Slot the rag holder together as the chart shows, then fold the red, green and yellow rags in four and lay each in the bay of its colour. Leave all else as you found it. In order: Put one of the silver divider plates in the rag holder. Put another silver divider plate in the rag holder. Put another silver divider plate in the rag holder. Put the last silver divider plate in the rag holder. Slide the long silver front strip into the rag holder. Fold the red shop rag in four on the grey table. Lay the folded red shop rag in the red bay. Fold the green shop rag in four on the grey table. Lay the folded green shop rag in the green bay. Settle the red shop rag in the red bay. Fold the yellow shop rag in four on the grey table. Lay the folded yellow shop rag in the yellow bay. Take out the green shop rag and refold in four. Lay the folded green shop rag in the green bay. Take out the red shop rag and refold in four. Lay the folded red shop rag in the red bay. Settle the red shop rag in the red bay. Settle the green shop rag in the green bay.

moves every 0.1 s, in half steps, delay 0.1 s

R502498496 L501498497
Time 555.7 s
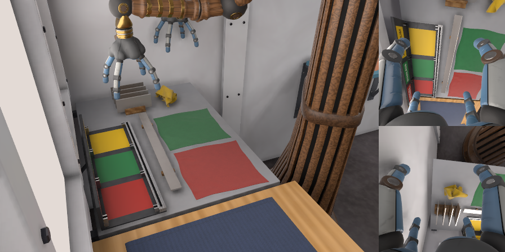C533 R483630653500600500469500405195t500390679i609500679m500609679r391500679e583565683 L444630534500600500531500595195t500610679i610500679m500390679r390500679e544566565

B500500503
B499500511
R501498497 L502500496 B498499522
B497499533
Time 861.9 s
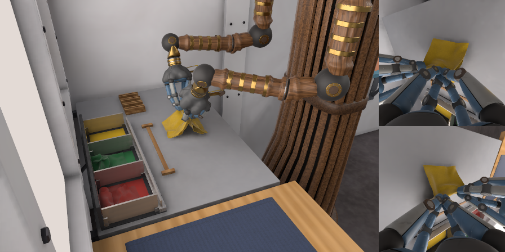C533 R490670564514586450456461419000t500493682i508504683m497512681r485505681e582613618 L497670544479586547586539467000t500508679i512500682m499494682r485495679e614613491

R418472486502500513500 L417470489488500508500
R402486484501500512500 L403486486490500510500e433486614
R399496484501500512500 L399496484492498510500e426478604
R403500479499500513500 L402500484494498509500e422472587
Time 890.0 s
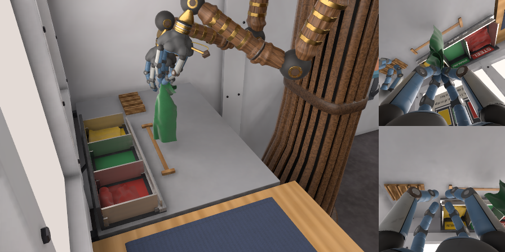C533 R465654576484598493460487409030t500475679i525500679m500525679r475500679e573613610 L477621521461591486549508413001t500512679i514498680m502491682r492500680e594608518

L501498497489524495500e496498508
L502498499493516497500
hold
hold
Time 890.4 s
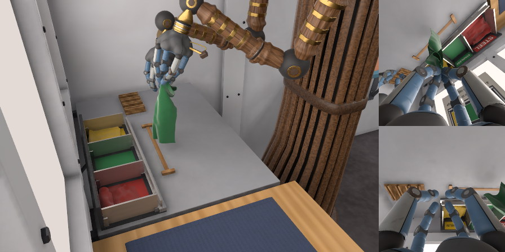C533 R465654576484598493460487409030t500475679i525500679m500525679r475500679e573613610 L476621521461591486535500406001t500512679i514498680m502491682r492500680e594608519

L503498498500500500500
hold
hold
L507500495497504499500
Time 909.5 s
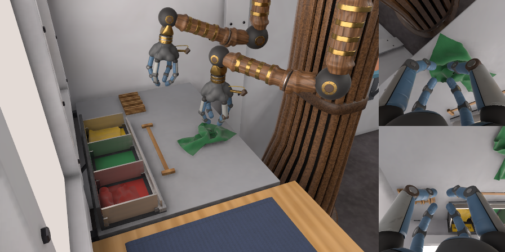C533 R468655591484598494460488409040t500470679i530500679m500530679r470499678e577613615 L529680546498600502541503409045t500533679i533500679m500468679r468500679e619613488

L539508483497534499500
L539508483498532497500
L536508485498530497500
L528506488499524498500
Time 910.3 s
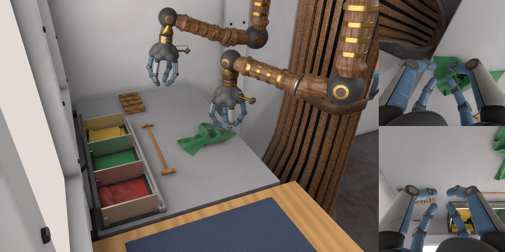C533 R468655591484598494460488409040t500470679i530500679m500530679r470499678e577613615 L540683542500600500509500400045t500533679i533500679m500468679r468500679e623612479

L502498499
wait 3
L503498498
hold
L502500499
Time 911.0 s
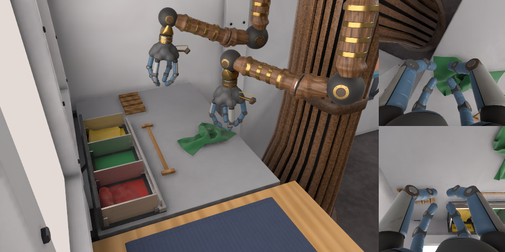C533 R468655591484598494460488409040t500470679i530500679m500530679r470499678e577613615 L540683542500600500510500400045t500533679i533500679m500468679r468500679e623612479

hold
hold
L505504497498504501500
L508510494498510501500
L510524493500512500500
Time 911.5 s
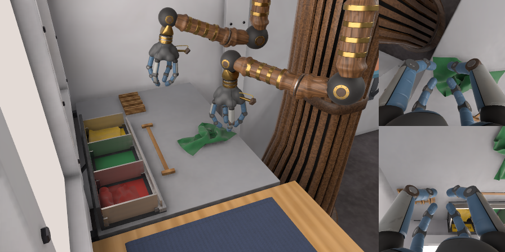C533 R468655591484598494460488409040t500470679i530500679m500530679r470499678e577613615 L540684541500600499506499400045t500533679i533500679m500468679r468500679e623612478

L510538493500510500500
L507538495501506502500
L503528498
L502514499e494500495
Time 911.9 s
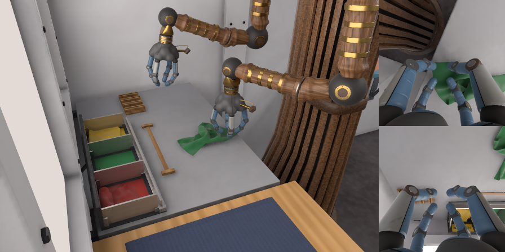C533 R468655591484598494460488409040t500470679i530500679m500530679r470499678e577613615 L541692540500600500501500400045t500533679i533500679m500468679r468500679e624612477

L503504501500500500500
hold
Lt500497500i498500500m500502500r503500500
L502500499t500495500i496500500m500504500r505500500
Lt500495500
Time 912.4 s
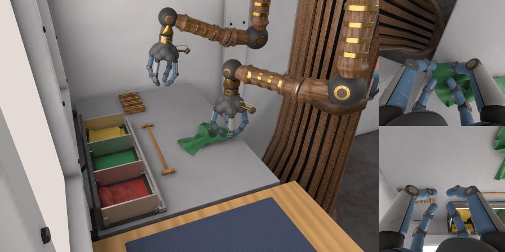C533 R468655591484598494460488409040t500470679i530500679m500530679r470499678e577614615 L542692540500600500501500400043t500531679i532500679m500468679r469500679e623612476

Lt500495500i496500500m500505500r505500500
Lt500495500i496500500m500505500r505500500
Lt500495500i496500500r505500500
Lt500495500i496500500m500505500r505500500
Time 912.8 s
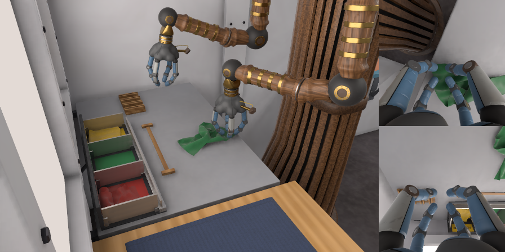C533 R468655591484598494460488409040t500470679i530500679m500530679r470499678e577614615 L542692540500600500501500400031t500524679i527500679m500474679r475500679e623612476

Lt500495500i496500500m500505500r505500500
Lt500495500i496500500m500505500r505500500
Lt500495500i496500500m500505500r505500500
Lt500495500i496500500m500505500r505500500
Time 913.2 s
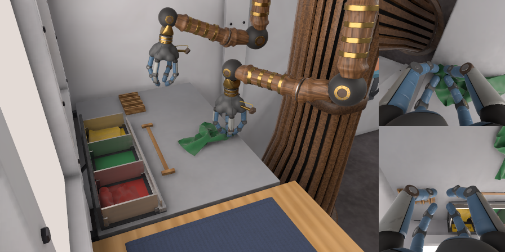C533 R468655591484598494460488409040t500470679i530500679m500530679r470499678e577614615 L542692540500600500501500400019t500518679i522500679m500479679r481500679e623612476

Lt500495500i495500500m500505500r505500500
Lt500495500i495500500m500505500r505500500
Lt500495500i495500500m500506500r506500500
Lt500495500i495500500m500506500r506501500
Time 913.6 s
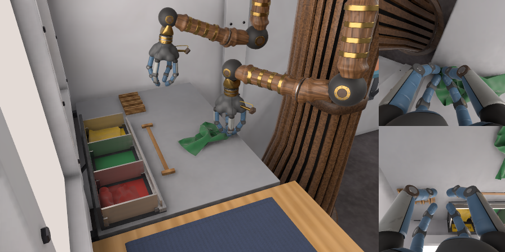C533 R468655591484598494460488409040t500470679i530500679m500530679r470499678e577614615 L542692540500600500501500400009t500513679i517500679m500484679r486499679e623612476

Lt500494499i495500500m500507499r507501499
Lt500493499i494500499m499508498
Lt500492500i493500499m499504498r502500498
Lt500494499i496500498m499506497r505500497
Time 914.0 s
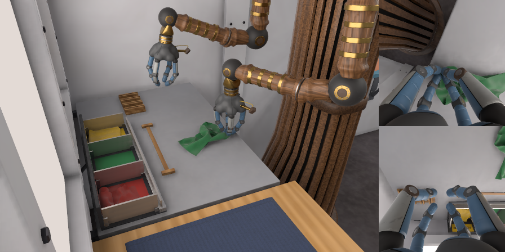C533 R468655591484598494460488409040t500470679i530500679m500530679r470499678e577613615 L541692540499600500501500400003t500509681i515500680m501486681r488500681e623612476

Lt500493495i490500495m499512494r512500494
Lt500493495i490501495m500514494r514500495
Lt500493495
hold
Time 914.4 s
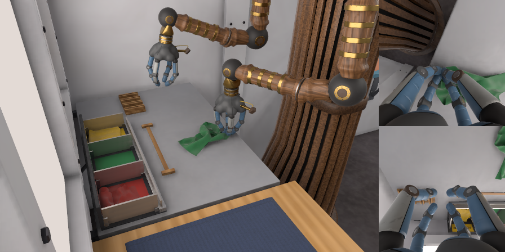C533 R468655591484598494460488409040t500470679i530500679m500530679r470499678e577614615 L541691540499600500501500400002t500508681i513501680m501487681r488501681e623612476

hold
Lt500491495i489499494m499515492r514499492
L502502499t500487492i483499490m499520488r520499488
L502496499t500484490i479499487m499525485r524499485
L502488499i479499487
L502476499r525499485
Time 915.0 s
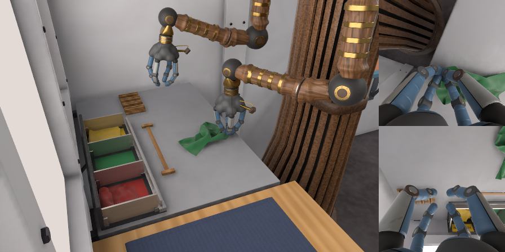C533 R468655591484599494460488409040t500470679i530500679m500530679r470499678e577614615 L541691540500600500501500400001t500508680i512501680m501487681r488501681e623612476

L504468499
L503470501
L503480501
L500488500
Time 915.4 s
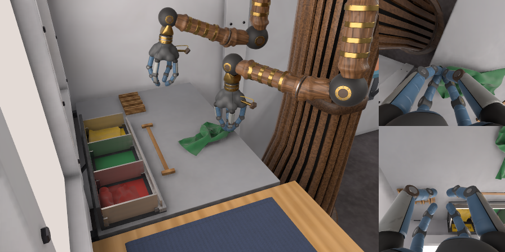C533 R468655591484598494460488409040t500470679i530500679m500530679r470499678e577614615 L542685540499600500501500400001t500508680i512501680m501487681r488501681e624612476

hold
hold
L503500501
hold
hold
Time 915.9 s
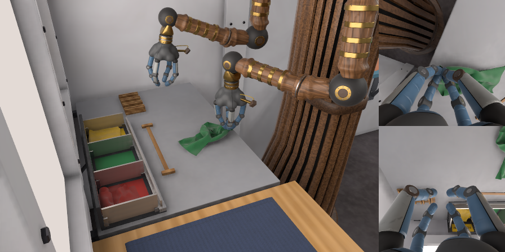C533 R468655591484598494460488409040t500470679i530500679m500530679r470499678e577614615 L541684540500600500501500400001t500508680i512501680m501487681r488501681e624612476

L499492498501498502500
L493482497502494503500
L487464495503488505500
L480448492503482508500
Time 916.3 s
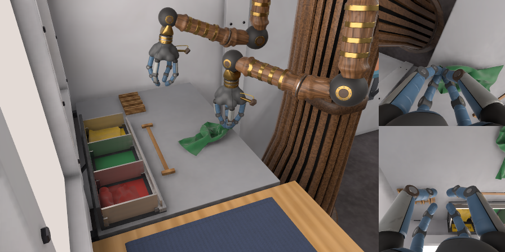C533 R468655591484598494460488409040t500470679i530500679m500530679r470499678e577614615 L540680540498600501506502400001t500508680i512501680m501487681r488501681e624612476

L472432490505476511500
L464420490506472513500
L461414485505472514500
L459412482503472515500e490502514
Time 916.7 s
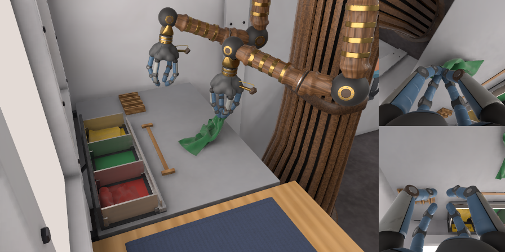C533 R468655591484598494460488409040t500470679i530500679m500530679r470499678e577614615 L532663537488599504525507403001t500508680i512501680m501487681r488501681e625612477

L456412479502472513500e485504520
L458414478501472512500
L458416478498474511500
L458418478498474511500
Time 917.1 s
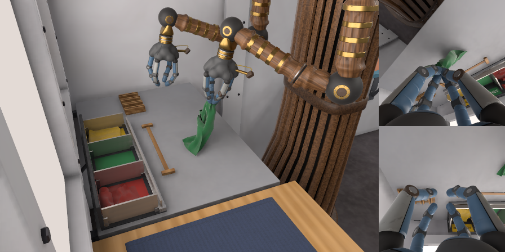C533 R468655591484598494460488409040t500470679i530500679m500530679r470499678e577614615 L522644532478598501543511410001t500508680i512501680m501487681r489500681e621613483

L463428482500476510500
L471440486498482508500
L480458489497488507500
L490474492498492504500
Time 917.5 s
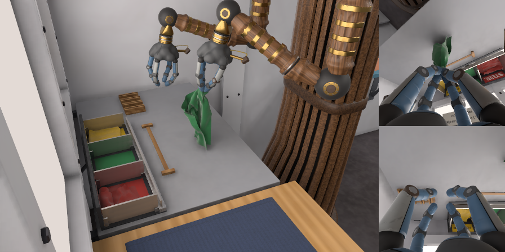C533 R468655591484598494460488409040t500470679i530500679m500530679r470499678e577614615 L514631529472596498555514417001t500508680i512501680m501487681r489500681e617614491

L497490495499496503500
hold
hold
L504498499
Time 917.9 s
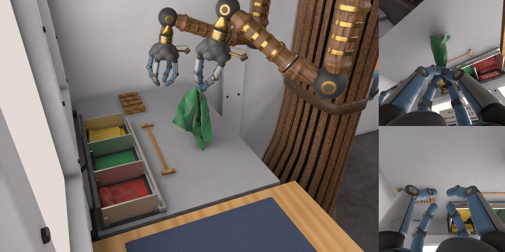C533 R468655591484598494460488409040t500470679i530500679m500530679r470499678e577614615 L514630528471596497556514418001t500508680i512501680m501487681r489500681e616614492

hold
hold
hold
hold
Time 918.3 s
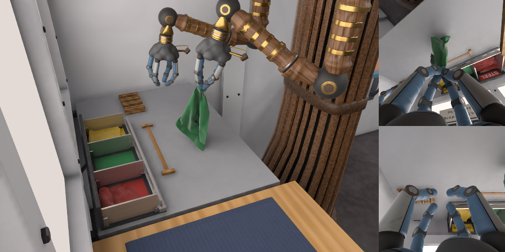C533 R468655591484598494460488409040t500470679i530500679m500530679r470499678e577614615 L514630528471596497556514418001t500508680i512501680m501487681r489500681e616614492

hold
hold
hold
hold
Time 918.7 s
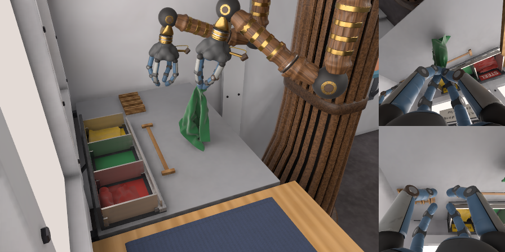C533 R468655591484598494460488409040t500470679i530500679m500530679r470499678e577614615 L514630528471596497556514418001t500508680i512501680m501487681r489500681e616614492

hold
hold
hold
hold
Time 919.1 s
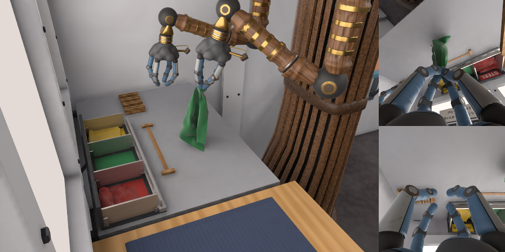C533 R468655591484598494460488409040t500470679i530500679m500530679r470499678e577614615 L514630528471596497556514418001t500508680i512501680m501487681r489500681e616614492

hold
hold
hold
hold
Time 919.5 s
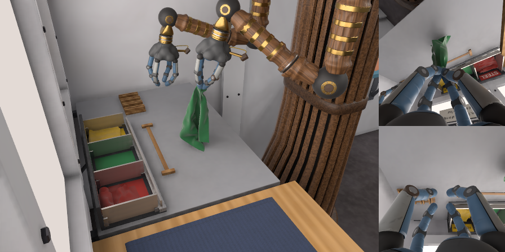C533 R468655591484598494460488409040t500470679i530500679m500530679r470499678e577614615 L514630528471596497556514418001t500508680i512501680m501487681r489500681e616614492

hold
hold
hold
hold
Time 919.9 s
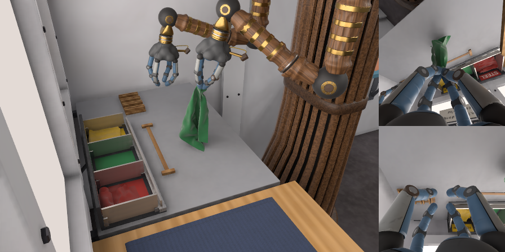C533 R468655591484598494460488409040t500470679i530500679m500530679r470499678e577614615 L514630528471596497556514418001t500508680i512501680m501487681r489500681e616614492

hold
hold
hold
hold
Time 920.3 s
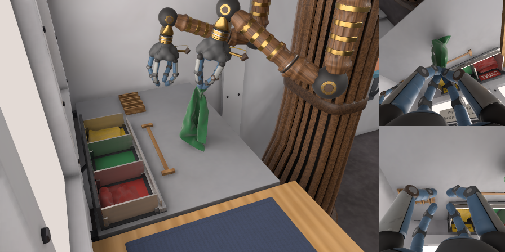C533 R468655591484598494460488409040t500470679i530500679m500530679r470499678e577614615 L514630528471596497556514418001t500508680i512501680m501487681r489500681e616614492

hold
hold
hold
hold
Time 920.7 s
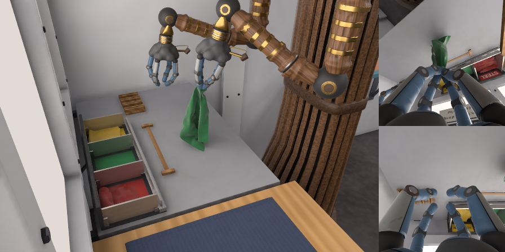C533 R468655591484598494460488409040t500470679i530500679m500530679r470499678e577614615 L514630528471596497556514418001t500508680i512501680m501487681r489500681e616614492

hold
hold
hold
R507500510t500498500i502500500m500503500r498501500 L498492504
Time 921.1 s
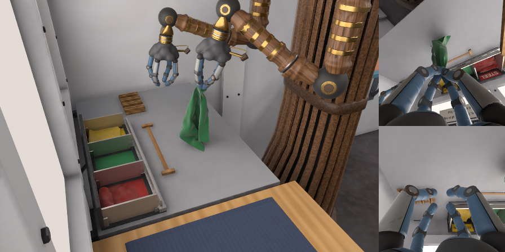C533 R468655591484598494460488409040t500470679i530500679m500530679r470499678e577614615 L514630528471596497556514418001t500508680i512501680m501487681r489500681e616614492

R511506524 L492482510499500503500
R519514545i502500500 L482466520498500508500
R527522564 L473452531498500511500
R529524575 L465440538497498514500
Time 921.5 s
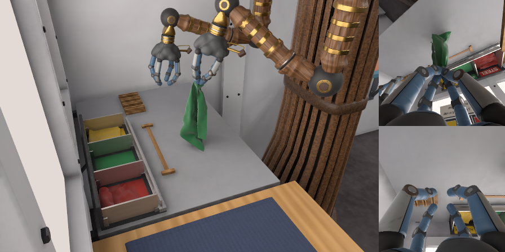C533 R471658600484599494460488409045t500468679i532500679m500532679r468500679e582613620 L509623532467594496555516418001t500508680i512501680m501487681r489500681e612613499

R530524572 L462430543497498517500
R522518553 L458426545495500518500
R514510531 L460428544495500518500
R508502512 L464438536496500515500e472484565
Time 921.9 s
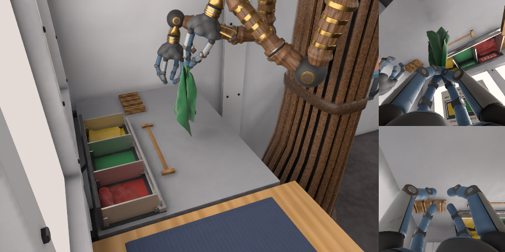C533 R475662612484598493460487409045t500468679i532500679m500533679r468500679e589612624 L499608542456590493553520418001t500508680i512501680m501487681r489500681e604611514

L470448530497500514500e478486556
L481462522500500510500e484490537
L491476511499500506500
L498488504
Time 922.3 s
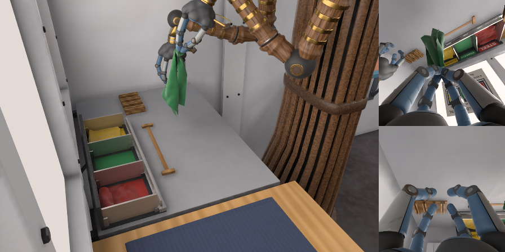C533 R475662613484598493460487409045t500468679i532500679m500533679r468500679e589612624 L494599547450586492552522418001t500508680i512501680m501487681r489500681e600609523

L503496501499500503500
hold
hold
hold
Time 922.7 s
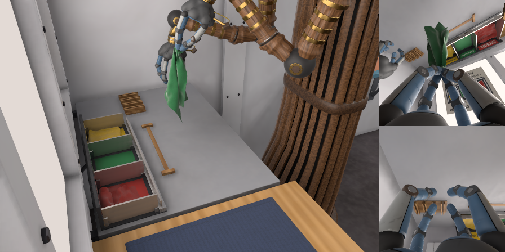C533 R475662613484598494460488409045t500468679i532500679m500533679r468500679e589612624 L494599547450586492552523417001t500508680i512501680m501487681r489500681e600609523

hold
hold
hold
hold
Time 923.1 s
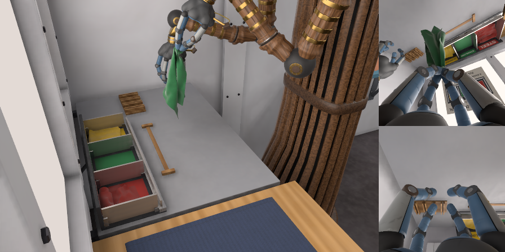C533 R475662613484598494460488409045t500468679i532500679m500533679r468500679e589612624 L494599548449586492552523417001t500508680i512501680m501487681r489500681e600609523

hold
hold
hold
hold
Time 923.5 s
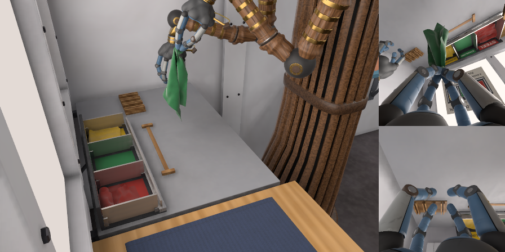C533 R475662613484598494460488409045t500468679i532500679m500533679r468500679e589612624 L494599548449586492552523417001t500508680i512501680m501487681r489500681e600609523

hold
hold
hold
hold
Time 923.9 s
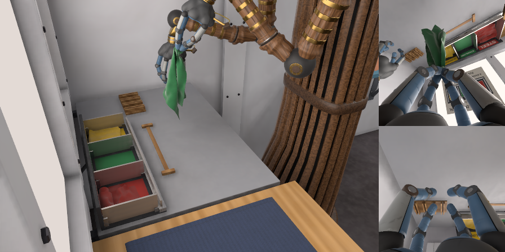C533 R475662613484598494460488409045t500468679i532500679m500533679r468500679e589612624 L494599548450586492552523417001t500508680i512501680m501487681r489500681e600609523

hold
hold
hold
hold
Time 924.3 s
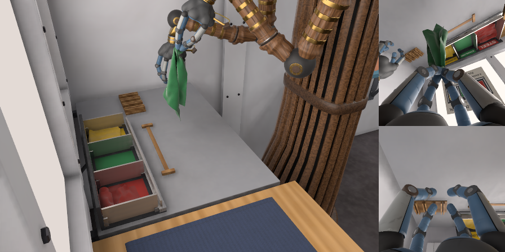C533 R475662613484598494460488409045t500468679i532500679m500533679r468500679e589612624 L494599548450586492552523417001t500508680i512501680m501487681r489500681e600609523

hold
hold
hold
hold
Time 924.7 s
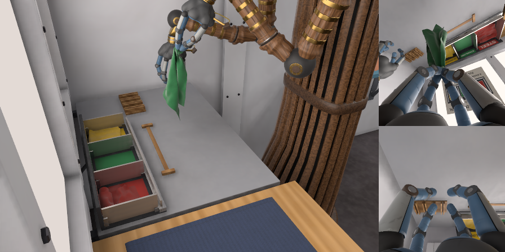C533 R475662613484598494460488409045t500468679i532500679m500533679r468500679e589612624 L494599548449586492552523417001t500508680i512501680m501487681r489500681e600609523

hold
hold
hold
hold
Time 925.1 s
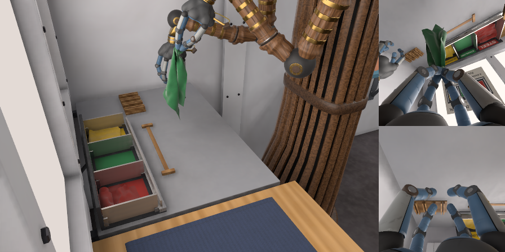C533 R475662613484598494460488409045t500468679i532500679m500533679r468500679e589612624 L494599548449586492552523417001t500508680i512501680m501487681r489500681e600609523

hold
hold
hold
hold
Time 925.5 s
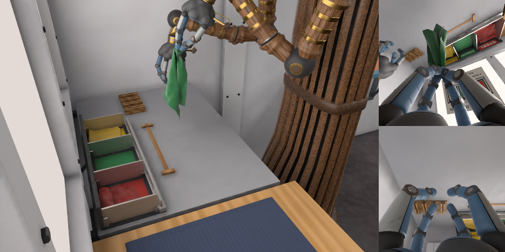C533 R475662613484598494460488409045t500468679i532500679m500533679r468500679e589612624 L494599548450586492552523417001t500508680i512501680m501487681r489500681e600609523

hold
hold
hold
hold
